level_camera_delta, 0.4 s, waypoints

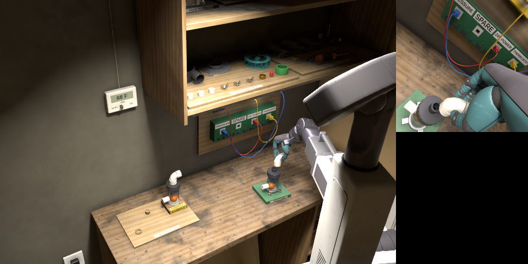R 351 968 1364, -1 100 0, -48 0 88, 20, tips 15 29 121, 24 63 123, 5 66 123, -7 29 64, -17 31 57. Base. Camera 1160, 0 53 85, 100 0 0

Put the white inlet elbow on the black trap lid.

R497501498499501500485t501515495i498492498m501492497r500500498l501500501 B500500500
